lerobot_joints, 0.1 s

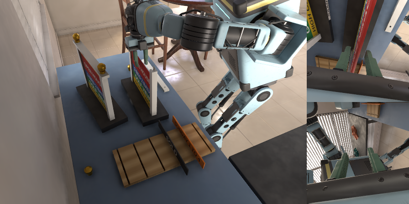R joints 104 41 -76 99 -34 68 -162, 420 -41 345, -42 82 -40, 26 -31 -91, 44. L joints 126 20 -106 86 104 -88 -11, 519 104 228, -3 12 -99, -96 -28 0, 33. Torso joints 457. Base. Camera 564 902 761, -9 -71 -70, -99 12 0
{"right_j1.pos": 103.9, "right_j2.pos": 40.8, "right_j3.pos": -75.6, "right_j4.pos": 98.5, "right_j5.pos": -34.2, "right_j6.pos": 68.1, "right_j7.pos": -161.9, "right_grip.pos": 40, "left_j1.pos": 126.0, "left_j2.pos": 19.6, "left_j3.pos": -106.0, "left_j4.pos": 85.6, "left_j5.pos": 104.2, "left_j6.pos": -87.8, "left_j7.pos": -10.7, "left_grip.pos": 30, "t1.pos": 457.2, "forward.pos": 0.0, "left.pos": 0.0, "turn_left.pos": 0.0}

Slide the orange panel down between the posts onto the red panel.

{"right_j1.pos": 103.9, "right_j2.pos": 40.8, "right_j3.pos": -75.6, "right_j4.pos": 98.6, "right_j5.pos": -34.2, "right_j6.pos": 68.1, "right_j7.pos": -161.9, "right_grip.pos": 40, "left_j1.pos": 126.6, "left_j2.pos": 19.5, "left_j3.pos": -105.4, "left_j4.pos": 85.4, "left_j5.pos": 104.7, "left_j6.pos": -88.7, "left_j7.pos": -10.8, "left_grip.pos": 30, "t1.pos": 457.3, "forward.pos": 0.0, "left.pos": 0.0, "turn_left.pos": 0.0}
